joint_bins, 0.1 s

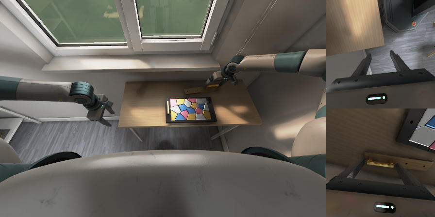R joints 89 52 -122 92 -103 45 -140, 653 -393 44, 24 4 -97, -13 99 1, 119. L joints 91 62 -124 137 -116 68 -12, 381 309 89, 0 0 -100, -100 4 0, 72. Torso joints 790. Base. Camera 120 -2 696, 47 -1 -88, -2 -100 0

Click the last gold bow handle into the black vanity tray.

128 128 128 127 130 128 126 157 128 128 128 128 128 128 128 143 128 128 128 128
